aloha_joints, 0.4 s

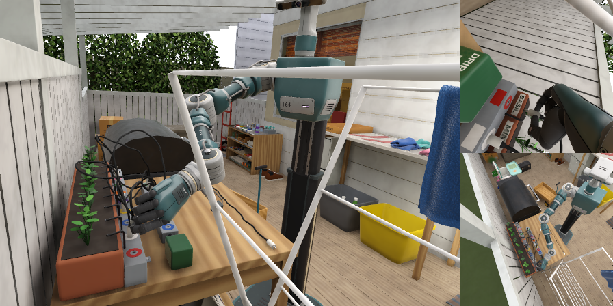R joints 68 9 -94 59 -2 -54 23, 764 -4 118, 65 -62 -44, 69 72 0, 2, tips 18 33 107, 19 56 109, 6 45 63, -10 43 56, -22 41 51. Torso joints 811. Base. Camera 1053 484 421, -76 -61 -25, -64 77 6
[1.183, 0.151, -1.649, 1.037, -0.038, -0.948, 0.409, 0.02, 0.018, 0.033, 0.107, 0.019, 0.056, 0.109, 0.006, 0.045, 0.063, -0.010, 0.043, 0.056, -0.022, 0.041, 0.051, 0.811, 0.000, 0.000, 0.000]

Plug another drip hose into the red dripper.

[1.124, 0.090, -1.674, 0.906, -0.148, -0.899, 0.496, 0.00, 0.019, 0.048, 0.098, 0.022, 0.040, 0.099, 0.006, 0.045, 0.063, -0.011, 0.042, 0.056, -0.022, 0.042, 0.050, 0.811, 0.000, 0.000, 0.000]
